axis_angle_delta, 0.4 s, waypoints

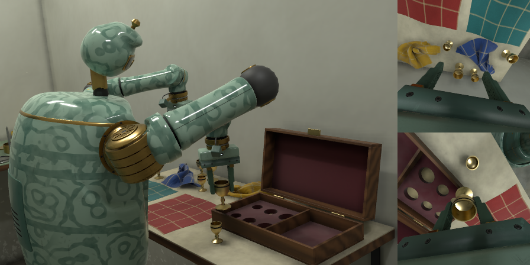R 414 -7 129, 2 -1 -100, -95 32 -2, 45. L 507 412 214, 9 1 -100, -18 98 0, 84. Base. Camera -231 -1178 586, 44 87 -21, 88 -46 -8

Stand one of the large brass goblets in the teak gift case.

right position: 14.6 -7.5 0.0; rotation: -0.37 -0.93 -0.09 0.3; gripper: 4.2
left position: 0.0 0.0 0.0
base: 0.0 0.0 0.0
